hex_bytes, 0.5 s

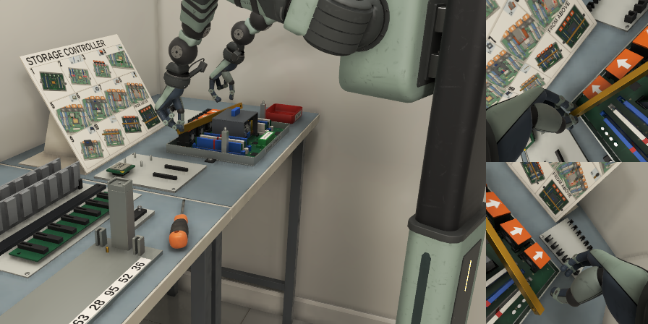R -47 404 1611, 23 97 -8, -91 24 34, 30, tips 13 18 104, 19 61 105, 5 61 105, -8 33 55. L -155 417 1330, 38 92 -14, 88 -40 -25, 0, tips 13 -35 104, 21 -47 106, 4 -30 97, -8 -36 47. Base. Camera 481, 1 36 93, 100 -2 0

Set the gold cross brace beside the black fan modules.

8017B16D18008008009EB8008008008008008008008008008008008008067C07ED4A47BF7FFFE1800800800800800800800800800800800800800800800
